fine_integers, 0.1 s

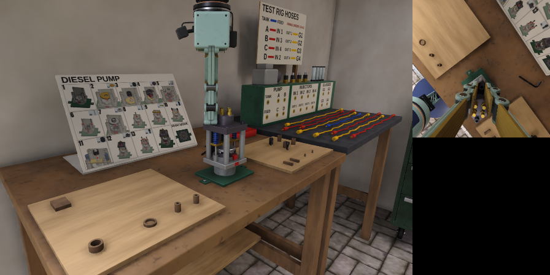R 635 -36 162, 0 0 -100, 73 -69 0, 18. Camera 141 435 283, 71 -65 -26, -68 -74 1
63467,-3619,16174,28839,12436,-32,1805

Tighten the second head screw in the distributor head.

63494,-3647,16080,28859,12449,-25,1801
